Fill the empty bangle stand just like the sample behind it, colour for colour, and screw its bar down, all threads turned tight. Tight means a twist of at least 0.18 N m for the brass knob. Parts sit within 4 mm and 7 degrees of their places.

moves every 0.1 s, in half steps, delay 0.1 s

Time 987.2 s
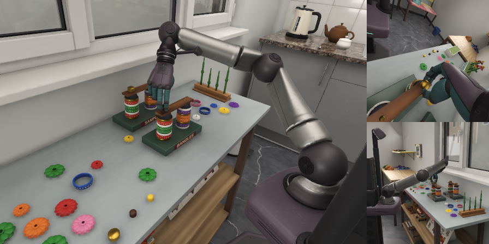C532 R488595426500600501482501402021t514530623i524566625m506565623r490540563l479539557e573562446

R503496497499620502500l501501497e623432486
R501496496499624502500r500500497
R501498498499626502500t503516495l500500498
R501498498501626503500t504517495i499493498r500501497l500500498
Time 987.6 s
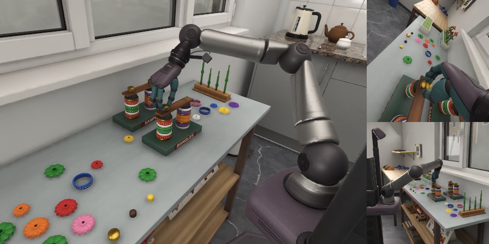C532 R488595426501600501423501436020t514529624i524565625m506564624r490540560l480540554e592552444

R501498498501626503500
R499498497501626503500
R499500497501626503500r499501498l500501499e477372296
R499500497501624503500
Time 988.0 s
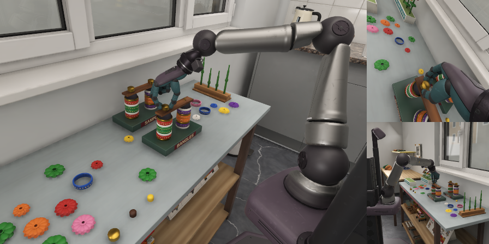C532 R488595426501600500400501506020t514529624i524565625m506564624r491541558l479540552e601528421

R499498497501618503500
R499496497501614503500e444468391
R498494499503616503500t506517495r500502499l500501499
R498496499504620501500
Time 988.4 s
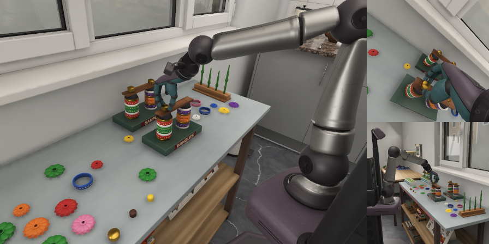C532 R488595426501600499427501569020t513529624i524565625m506565624r490542556l479541551e593515392

R497496501504622501500
R497496501504624501500
R497496501503626499500e391540544
R497496501503628499500
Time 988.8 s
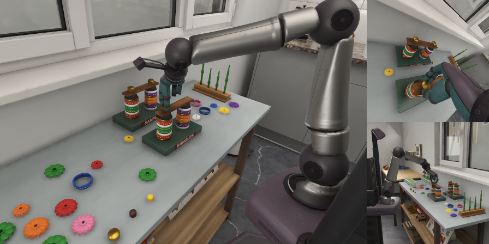C532 R488595426499600499491501600020t513529624i524565625m506565624r490543556l478542551e581516393

R497496501503628499500t507517495
R499496502503622499500t506513497i499495499m500497499
R499496502501596498500t502504499i500498500m500499500
R499496502501562498500t500499500i500501500m500501500
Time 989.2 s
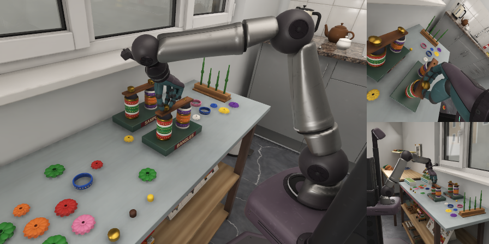C532 R488595426499600500560501580021t513529624i524565625m506565624r490543556l478541550e562524398

R499496502501532498500t500497500i500503500m500503500
Rt501495500i500505500m500505500
R503498499i500504500
Rt501496500m500502500r500499502l500499501
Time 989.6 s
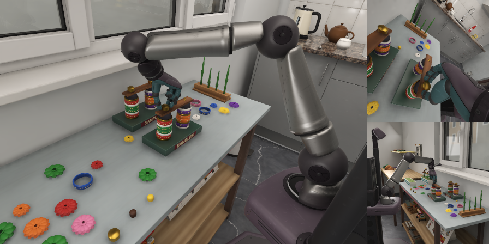C532 R487595426499600501575500566029t513525624i524569625m506569624r490543556l478541550e556528400

Ri500502500m500501500r500498504l500498505
Rt501498500r500497505l500499504
R503498499500478500500m500502501r500498506l501498504e516492503
R503498499500436500500r500500504l501499504
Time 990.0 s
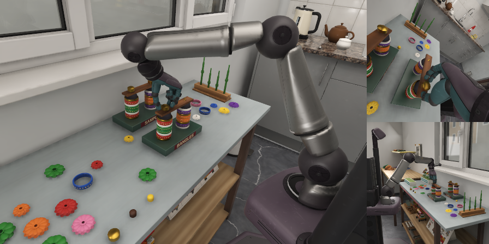C532 R487595426500600500575500566034t514522624i524571625m506571624r490541560l478540554e555529400

R504498501500400500500i500501500r500500504l501499504
R504496499500380500500l500501503
R503498499500374500500r500500502l500500502e608452475
R503498499502372501500l500500501
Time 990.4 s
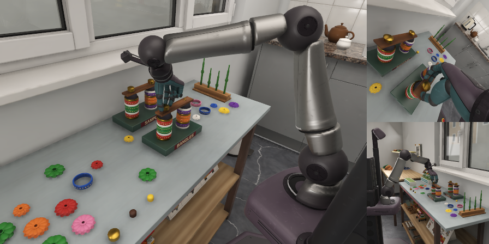C532 R487595426500600500528500596035t514522624i524572625m506572625r490540565l479539559e566522398

R503498499502372501500r500500501
R503498497502372501500
R503498497502376501500e582480475
R503498499499384502500
